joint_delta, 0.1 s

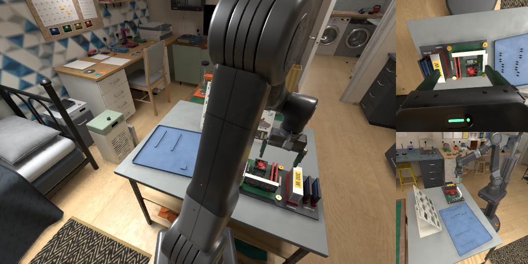R joints 39 25 96 0 59 -14, 348 -315 233, 0 0 -100, 42 91 0, 110. Torso joints 474. Base. Camera -85 -4 744, 76 -2 -65, -3 -100 0

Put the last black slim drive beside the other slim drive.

done
